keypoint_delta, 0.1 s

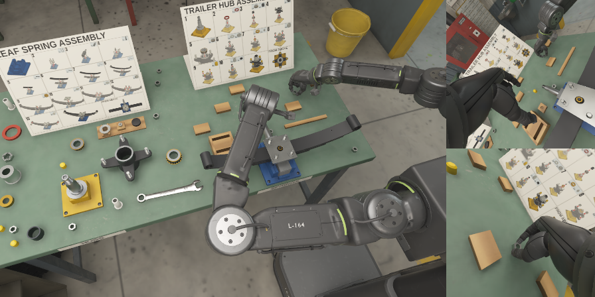R 306 958 783, 0 100 0, -75 0 66, 5, tips 13 27 105, 13 52 106, 6 38 55, -8 35 50, -18 35 45. L 129 755 534, 0 100 0, -14 0 -99, 45, tips 13 0 104, 13 -79 106, 6 -37 62, -8 -34 55, -18 -33 50. Base. Camera 988, 3 88 48, 100 -3 0

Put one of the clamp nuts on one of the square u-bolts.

R500489500496500504504500497t501507498i501493498m500500500r500500500l500500500 L500500500501500504499500495t500500500i500500500m500500499r500500499l500500500
